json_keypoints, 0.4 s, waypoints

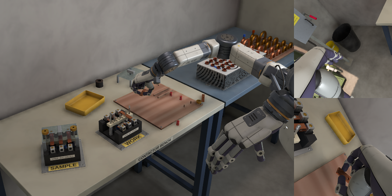R 606 -473 89, -3 -18 -98, 90 -43 5, 3, tips 18 33 106, 19 58 108, 6 44 64, -10 41 57, -22 41 52. L 526 336 391, 0 0 -100, -100 0 0, 96, tips 15 12 123, 21 -106 124, 4 -106 125, -13 -107 122, -28 -104 102. Base. Camera 836 895 904, -16 -84 -51, -99 17 3
{"right": {"points": [608.7, -452.2, 207.2, 595.5, -468.6, 88.5, 615.8, -478.2, 89.7], "thumb": [18.0, 33.2, 106.5], "index": [18.5, 57.9, 108.1], "middle": [6.5, 43.6, 63.6], "ring": [-10.2, 40.9, 57.1], "little": [-21.7, 41.3, 51.9]}, "left": {"points": [526.1, 336.5, 510.7, 468.1, 336.4, 390.7, 584.1, 336.4, 390.7], "thumb": [15.1, 12.0, 123.1], "index": [21.1, -105.7, 124.2], "middle": [4.0, -106.2, 125.3], "ring": [-12.5, -106.9, 121.5], "little": [-28.1, -104.4, 102.2]}, "base": [0.0, 0.0, 0.000]}

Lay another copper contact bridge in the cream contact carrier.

{"right": {"points": [648.0, -380.1, 243.6, 653.5, -399.1, 124.8, 673.3, -398.7, 127.4], "thumb": [18.1, 38.6, 103.7], "index": [19.7, 51.2, 105.0], "middle": [6.5, 44.6, 62.6], "ring": [-10.1, 42.6, 56.0], "little": [-21.7, 42.1, 50.5]}, "left": {"points": [526.7, 336.9, 510.0, 468.6, 336.8, 390.1, 584.6, 336.8, 390.0]}}
